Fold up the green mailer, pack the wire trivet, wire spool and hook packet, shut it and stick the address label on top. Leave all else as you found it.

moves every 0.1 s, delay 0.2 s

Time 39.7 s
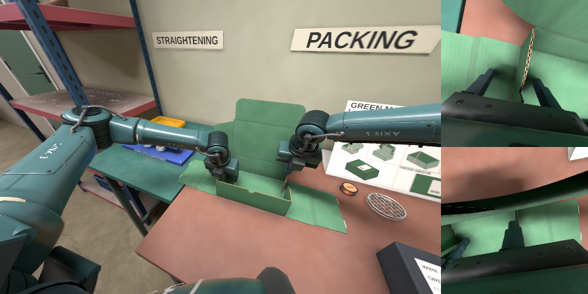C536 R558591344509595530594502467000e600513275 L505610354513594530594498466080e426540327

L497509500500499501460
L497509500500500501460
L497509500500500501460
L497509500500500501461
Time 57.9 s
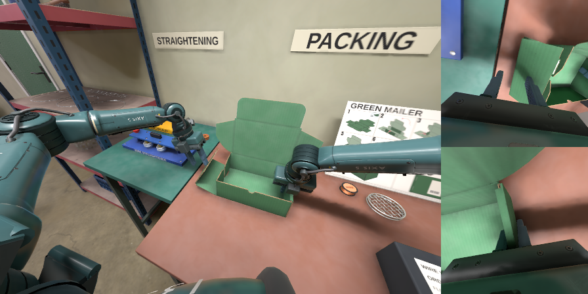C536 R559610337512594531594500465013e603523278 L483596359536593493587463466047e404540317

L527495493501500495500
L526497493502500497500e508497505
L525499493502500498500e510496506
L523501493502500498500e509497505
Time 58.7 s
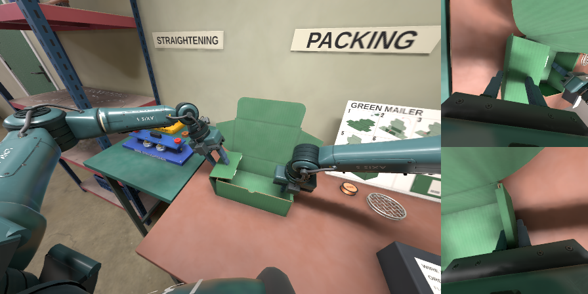C536 R559609337511594531594500465013e603523278 L503590351549587496581453464047e410538320

L507503499
hold
hold
L502504502501499505500
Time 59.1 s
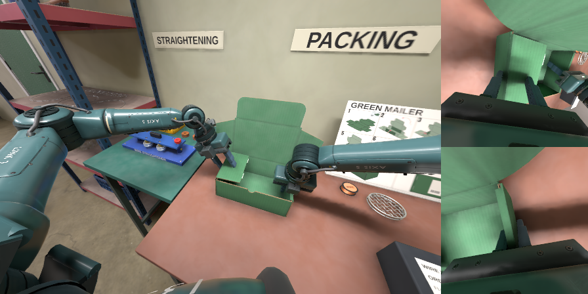C536 R559609337512594531594500465013e603523278 L508590349550586498580453463048e412539322

L502506502504498510500
L503507503506497515500
L503509504508496519500
L504510506509496520500
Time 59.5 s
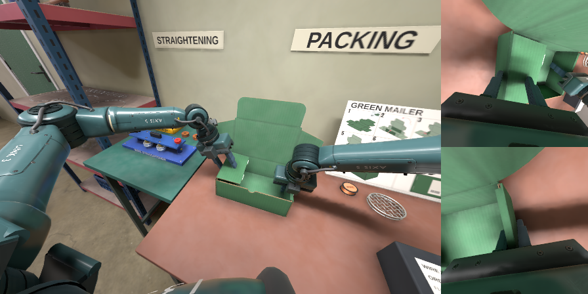C536 R559609337512594531594500465013e603523278 L508591349546589500582457463047e414537323

L503512506509496519500
L502516507508496517500
L501519507507497514500e530494506
L499521508506497511500
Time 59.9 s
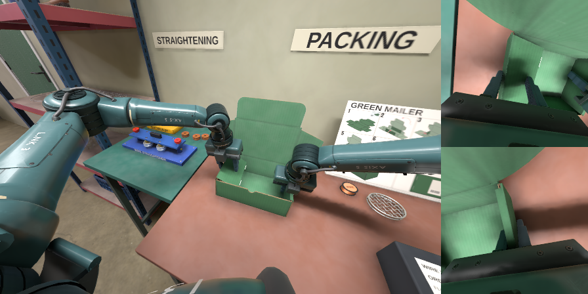C536 R559609337512594531594500465013e603523278 L509594350517598514593489465047e428531327

L498520508505498508500
L498521509504499506500
L497518511504499505500
L498514511503499503500
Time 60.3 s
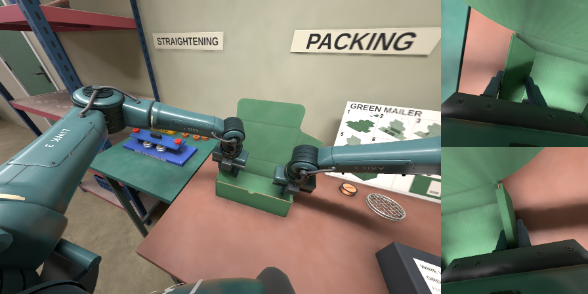C536 R559610337512594531594500465013e603523278 L509602352500597523595508468047e438531329

L497512511502499502500
hold
hold
L499503504
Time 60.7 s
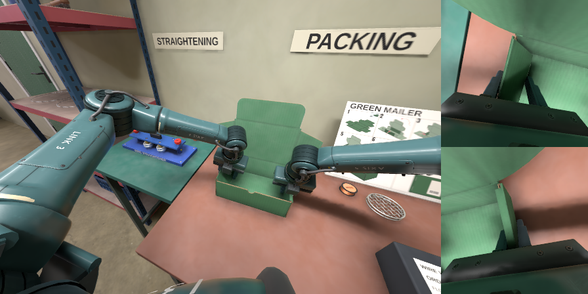C536 R559610337511594531594500465013e602523278 L508608355494596528594514470048e441533330

hold
hold
L498502504501500500461
L497502504502500498500
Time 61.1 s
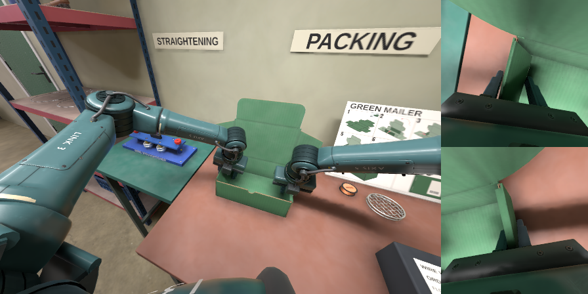C536 R559610337511594531594500465013e603523278 L508609356494596529594515470048e441533330

L496501505502500496500
L494500506503500495500
L493499507504500495500
L492500507503501495500
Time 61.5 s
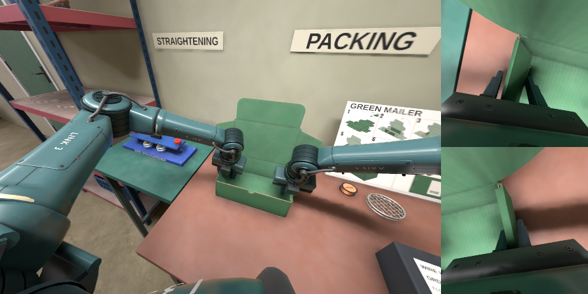C536 R558610337511594531594500465013e602523278 L507609356497595530594513470048e438533329

L493503506502501496500
L496506505501501498500
L498508504501500499500
L498510504501499500500
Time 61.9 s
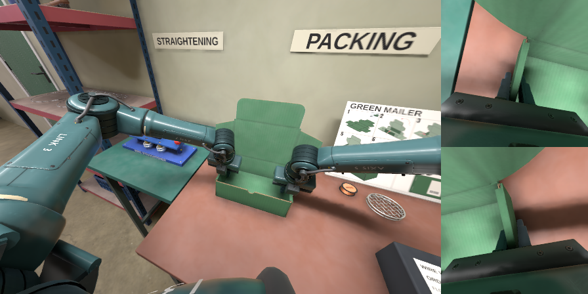C536 R559610337512594531594500465013e602523278 L506608357508594533595504468013e432534328

L498514504
L497518504
L497521504
L497522504
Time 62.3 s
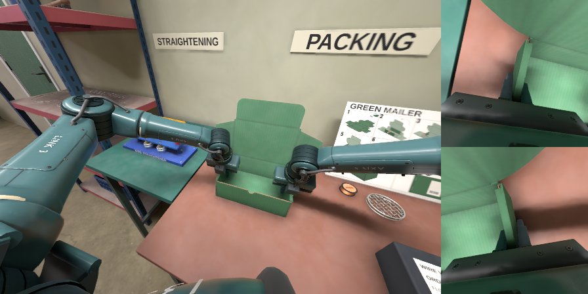C535 R559610337512594531594500465013e603523278 L507608357513594532594499467009e430535328

L497522504
hold
hold
hold
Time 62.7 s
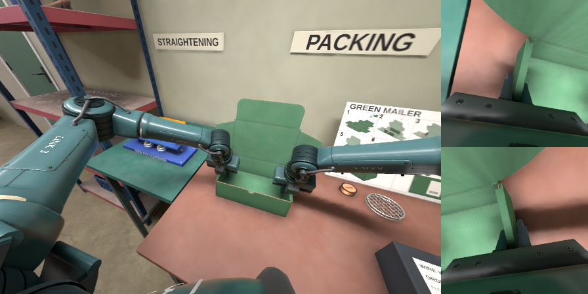C535 R559610338512594531594500465013e603523279 L507609357513594533594499467009e430535329

L497522504500500502504
L497523504
L497522504
L497522504
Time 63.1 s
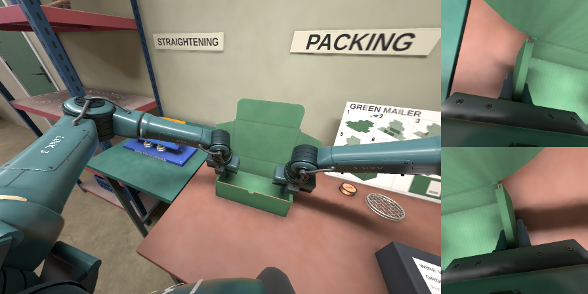C535 R559610338512594531594500465013e603523279 L507609357512594533594499467010e430536329

L497523504
hold
L497522505
hold
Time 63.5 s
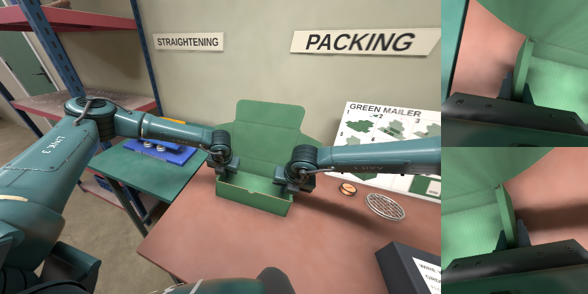C535 R559610338512594531594500465013e602523279 L506610357511594532594500467013e430536329

hold
R504517501502500498523 L497518505503499500523
R504513501 L497514505
R504507502 L498508505
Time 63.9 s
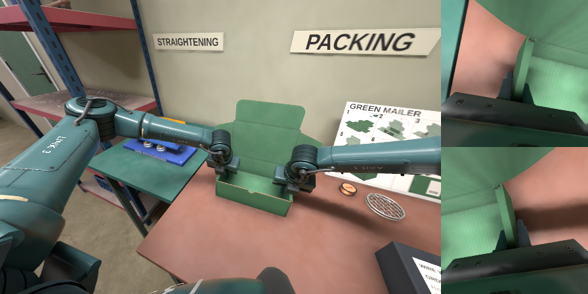C535 R559610338512594531594500465013e602523279 L506610357511594531594500467014e430536329

R503498501 L498499504502500500500
R501479497 L497480499
R498459492 L495460493
R496448488 L493447488501499499500e487473492
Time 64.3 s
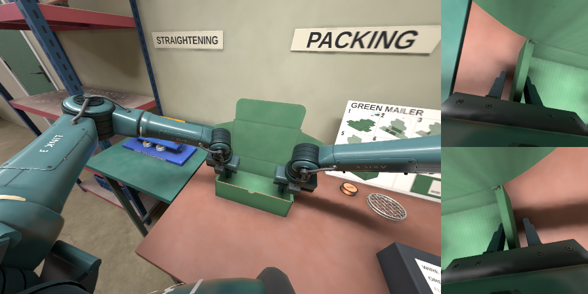C536 R559608336513594530594498465036e602522277 L505608356509594532594502467036e429534327

R500452488500499501500 L488451490499499500500e484474490
R513469496494498503500 L474469500494498501500
R526485503490496504500 L458486509489496502500
R531494506488495505500 L449494515487495503500
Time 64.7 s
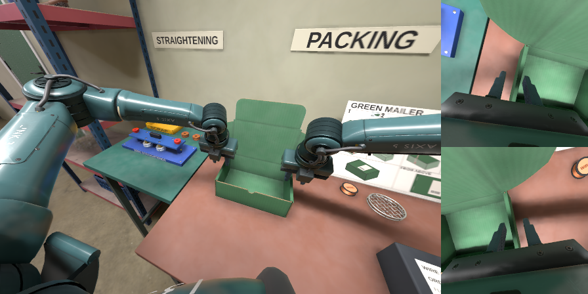C536 R558589332513594532594499466036e606512269 L502590352510594532595501467036e423525324

R531496506488494505500 L450495515487495503500
R527497505490495504500 L458496512489495502500
R520498504493497503500e502503500 L469498509492496502500
R510499502496498501500 L483500504
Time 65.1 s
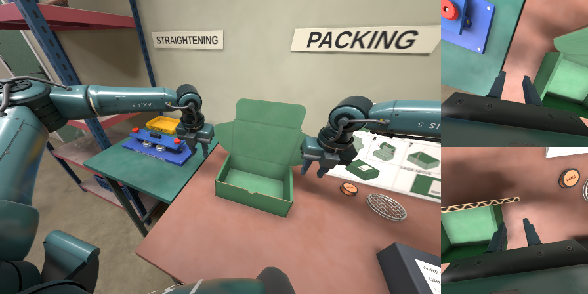C536 R572584334503599515596501474036e611515265 L480584358505599514597499474036e411525318

hold
L499501500500500500500
R501501500
hold
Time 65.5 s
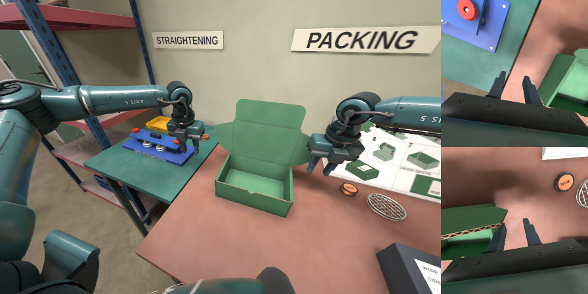C536 R576584334501599510597501476036e612516265 L474584360503600509597499477036e407526317

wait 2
L500500499
R500501499
L499500499
hold
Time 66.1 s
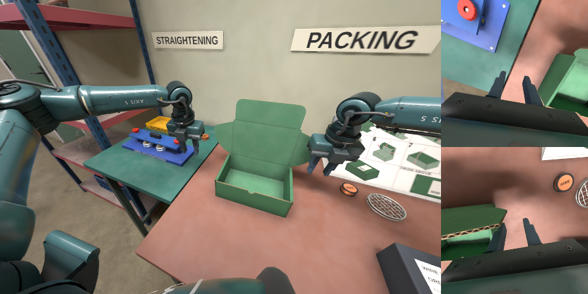C536 R576584334501599510597501476036e612516265 L474584359504600509597499477036e407526317

hold
hold
B498501497
B490506484
B481513469
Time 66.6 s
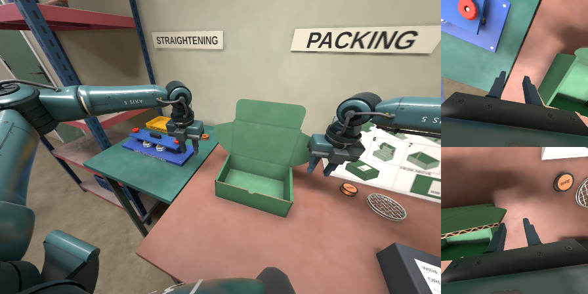C536 R576584334501599510597501476036e612516265 L473584359504600509597499477036e407526316

B476518460
R499499499 B479516465
B489508481
L501501501
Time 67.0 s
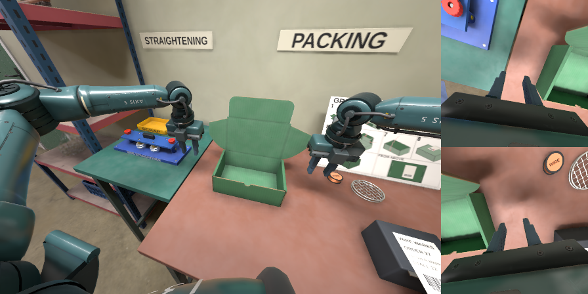C536 R576584334501599510597501476036e613516268 L473584359504600509597499477036e407526316

hold
hold
hold
hold
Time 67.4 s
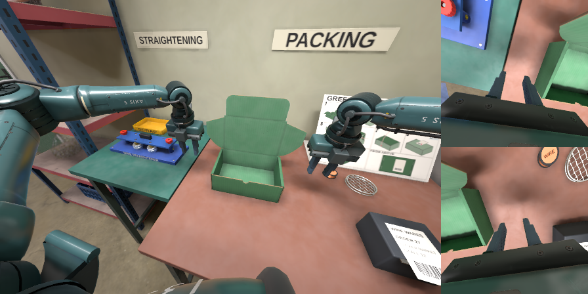C536 R576584334501599510597501476036e612516264 L473584359504600509597499477036e407526316

hold
R515501503500502500540 L500500500
R531502506501504500540
R547504508502506500540
R558504510502507499540
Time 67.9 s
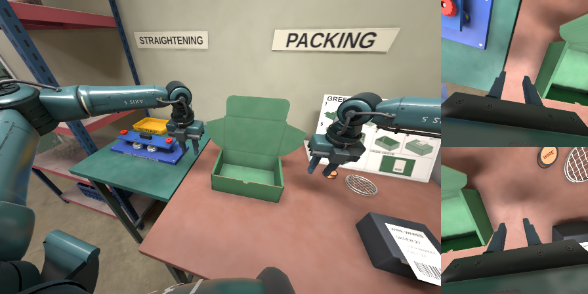C536 R577584334501599510597501476036e613516264 L473584359504600509597499477036e407526316

R563503511501508499540
R562503512501508499540e505509497
R558509511502508499537e503509500
R553518510502507499500
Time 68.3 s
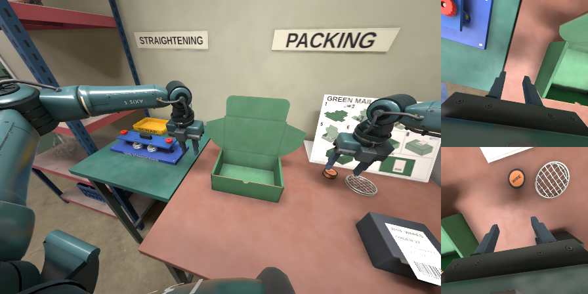C536 R602585339503599512594501465072e617521260 L473584359504600509597499477036e407526316

R545529508502506499500
R536535507501505499500
R526533505501503499500
R518525504501502499500
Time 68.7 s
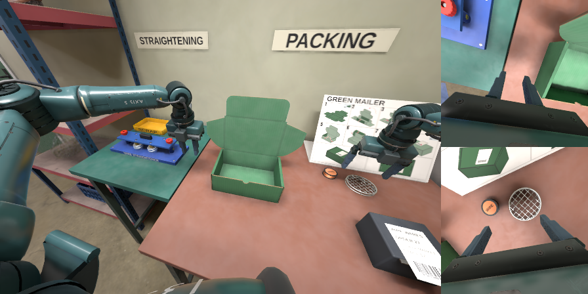C536 R623591343505599514590502456103e618527262 L473584359504600509597499477036e407526316

R510514502
hold
hold
hold
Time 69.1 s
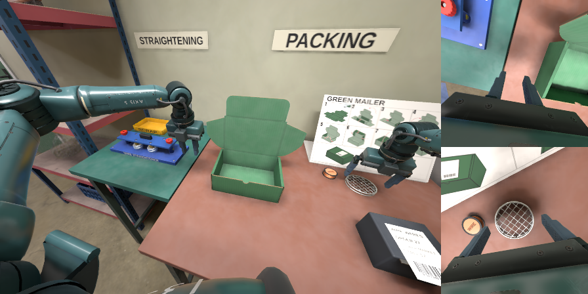C536 R634604345506599514588501452109e617534265 L473584359504600509597499477036e407526316

hold
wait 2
R499499501
hold
hold
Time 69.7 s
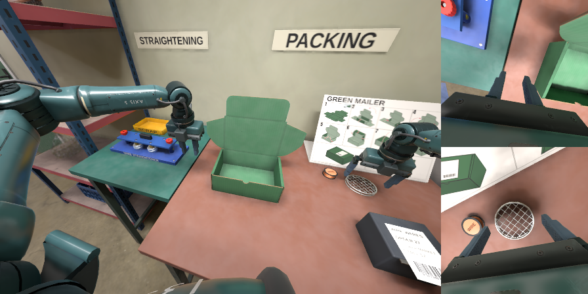C536 R634604345507599515588501452109e617534265 L473584359504600509597499477036e407526316

hold
R501504503
R501509505500501500500
R501513504
R501515501
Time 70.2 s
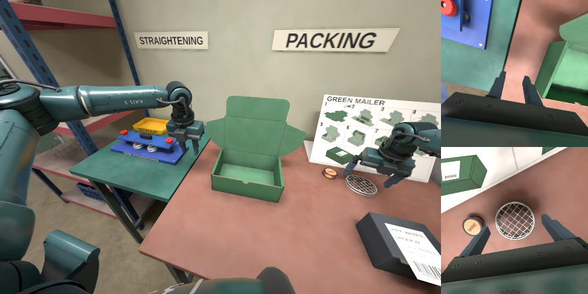C536 R634604346507599515588501452109e617535265 L473584359504600509597499477036e407526317

R500514500
R500510500
R500506500
hold
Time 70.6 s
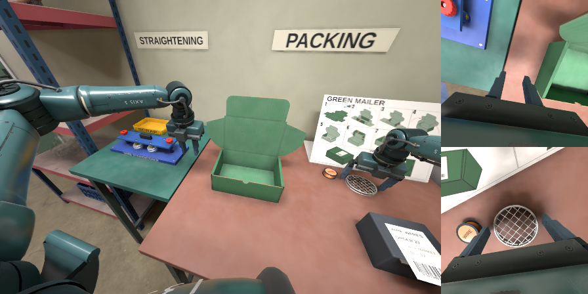C536 R634610347507599515587501451109e616538267 L473584359504600509597499477036e407526316

hold
hold
R500499500500500500497
hold
R500500500500500500497
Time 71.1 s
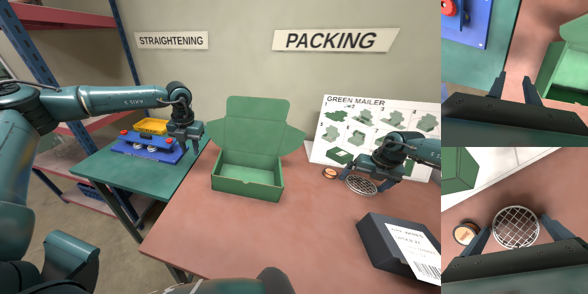C536 R634612347507599515587501451109e616539267 L473584359504600509597499477036e407526316

hold
R500500500500500500497
hold
R500500500500500500497
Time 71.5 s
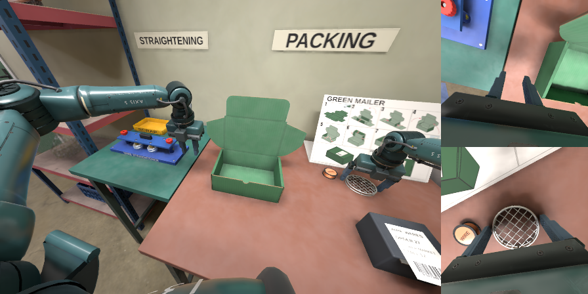C536 R634612347507599515587501451103e616539267 L473584359504600509597499477036e407526316

hold
R500500500500500500497
hold
R500500500500500500497
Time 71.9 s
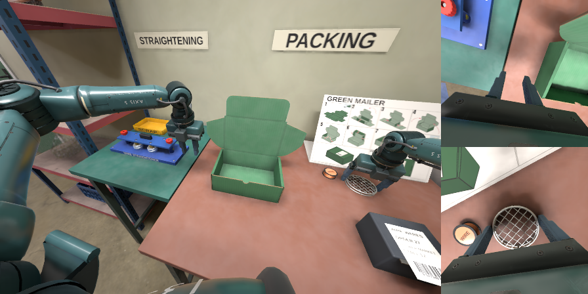C536 R634611347507599515587501451097e616539267 L473584359504600509597499477036e407526316

hold
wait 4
R500493500
R499484500
R492469500500499500500
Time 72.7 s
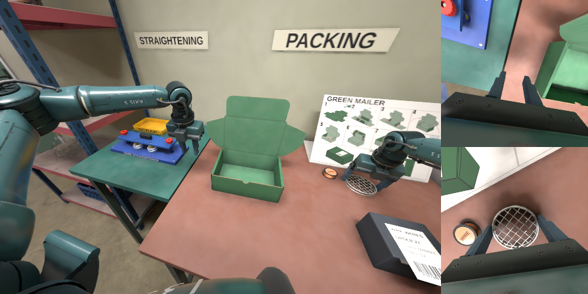C536 R634611347507599515587501451094e616539267 L473584359504600509597499477036e407526316

R483458500
R472453500500498500500e500470493
R462456500500497500500e497469495
R450469500500496500500
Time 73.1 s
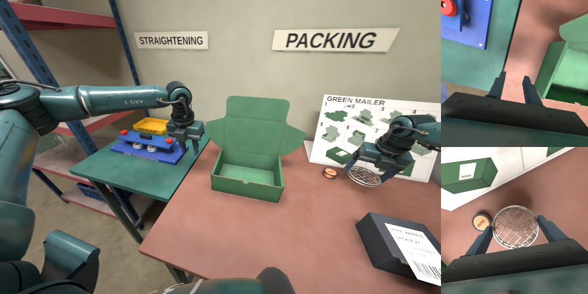C536 R629597347507599515588501452094e617532265 L473584359504600509597499477036e407526316

R441483499500495500500
R437494499499495501500
R436498500499495501500
R435500500500495500500
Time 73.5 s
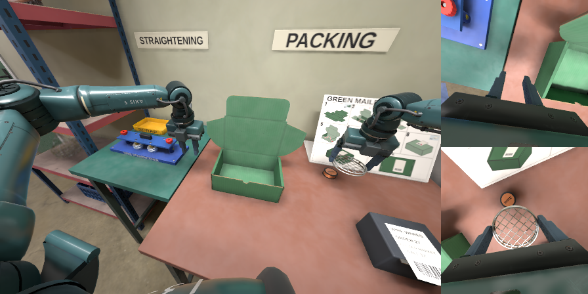C536 R610585346506599516591501458094e615522264 L473584359504600509597499477036e407526316

R435500500500495500500e480490516
R436500500500495501500e477490518
R436500500500495501500
R436500500500495501500
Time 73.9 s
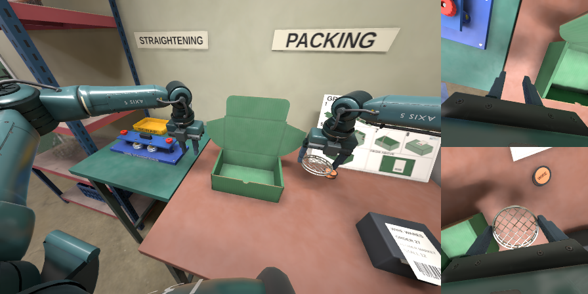C536 R578585346505599515594501465094e608518270 L473584359504600509597499477036e407526316

R437500499500496500500
R441501499500496500500
R446501499500496500500e468498517
R457501500500496501500e473498513
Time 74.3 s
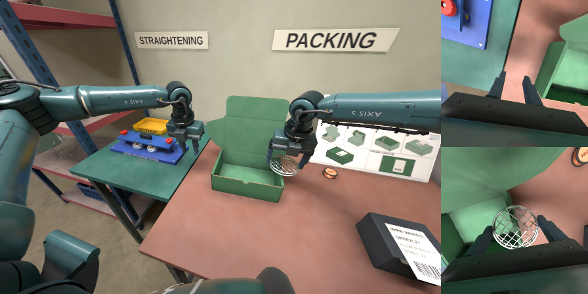C536 R551585345504599515596501472094e596516279 L473584359504600509597499477036e407526316

R469501500500497501500
R484501500
hold
hold
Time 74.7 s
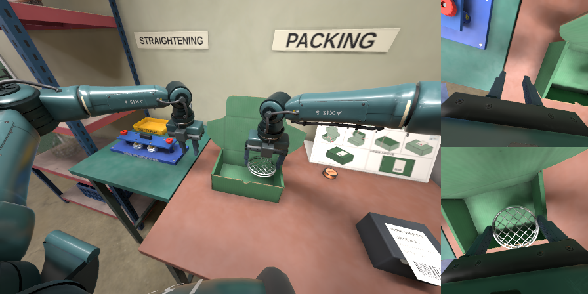C536 R534586345502599515597501476094e584515285 L473584359504600509597499477036e407526316

hold
R500500500
R500501500
R500510500
R500520500
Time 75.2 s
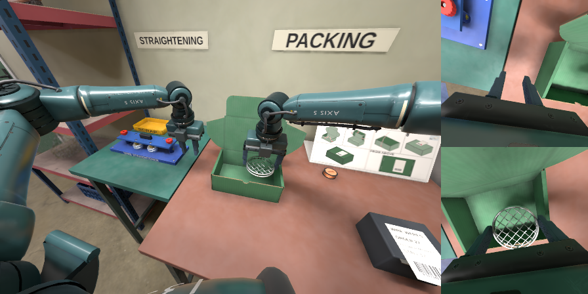C536 R533586345502599515597502476094e584515285 L473584359504600509597499477036e407526316

R500530500
R500537500
R499538500
R500533500
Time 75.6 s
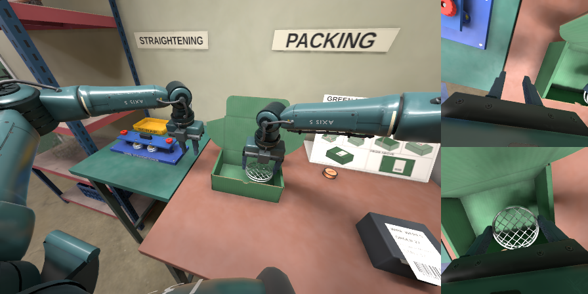C536 R533594345502599515597502476094e584519286 L473584359504600509597499477036e407526316

R500523500
R500514499
R500508500
R500505500
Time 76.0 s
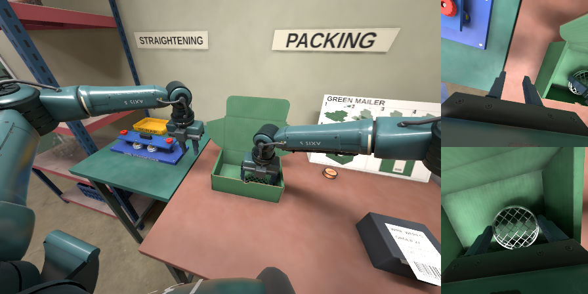C536 R533608345502599515597502476094e583527289 L473584359504600509597499477036e407526316

R500503500
hold
hold
R500501500500500500508
hold
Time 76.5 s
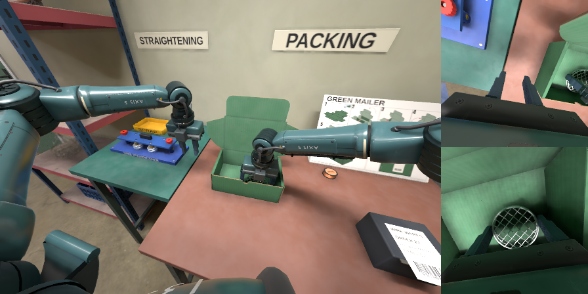C536 R533611346502599515597501476093e582528289 L473584359504600509597499477036e407526316

hold
hold
hold
hold
R500495500e499494499
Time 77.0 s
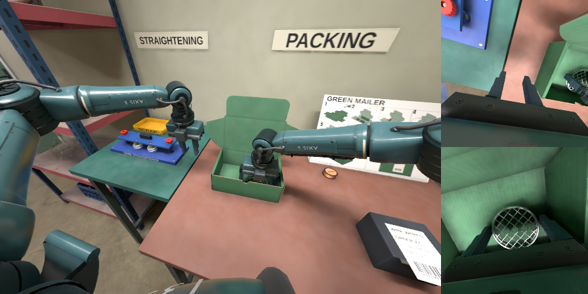C536 R533611346502599515597501476101e582528289 L473584359504600509597499477036e407526316

R500486500
R500478500
R500471500
R500466500
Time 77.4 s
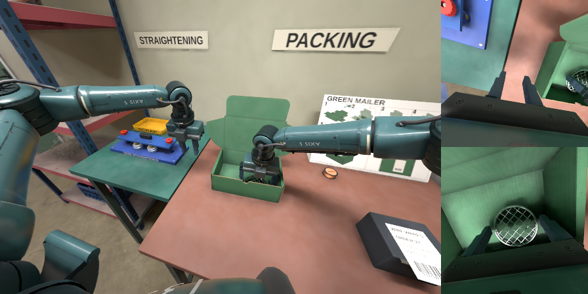C536 R533607345502599515597501476101e582526289 L473584359504600509597499477036e407526316

R501462500
R500464500
R500471500
R500482500
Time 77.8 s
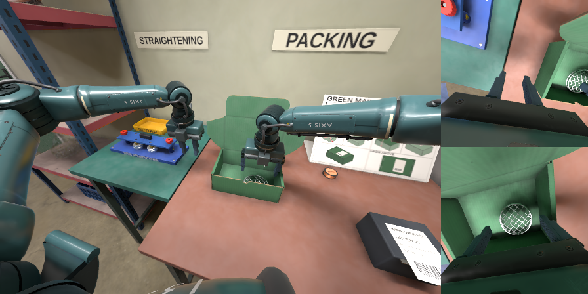C536 R533594345502599516597501476101e584519286 L473584359504600509597499477036e407526316

R500492500
hold
hold
R514501502500500500464
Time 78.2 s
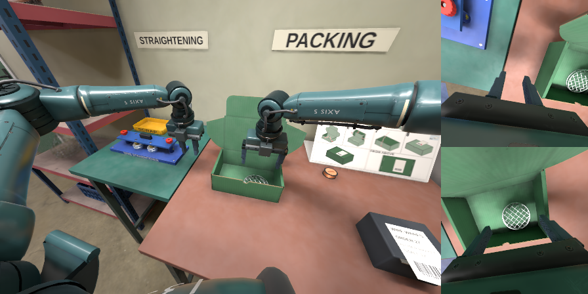C536 R533585345502599515597501476101e584515285 L473584359504600509597499477036e407526316

R530501504501500500500e517498492
R545501506502500500500
R554500507502500499500
R559500508501500499500
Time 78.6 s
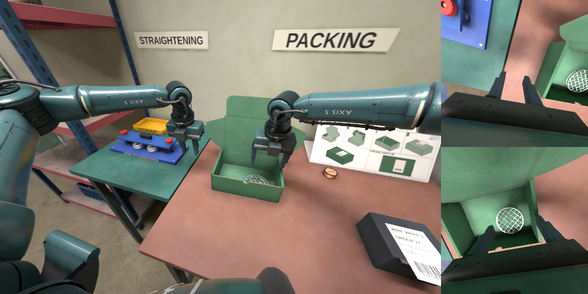C536 R540585346502599516597501476086e588515283 L473584359504600509597499477036e407526316

R560500508502500499500
R560500507
R560500508502500499500
R560500509e517506487
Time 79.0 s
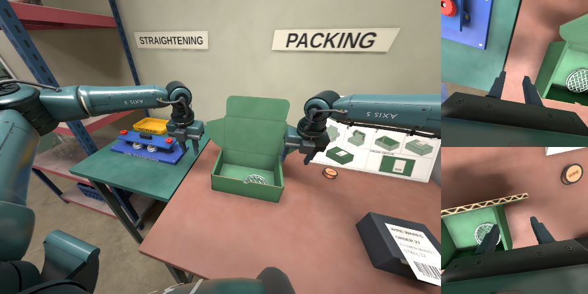C536 R567585350503598519597501477065e601517276 L473584359504600509597499477036e407526316

R559501510502500499500
R558503512
R554509513502501500500
R543522512
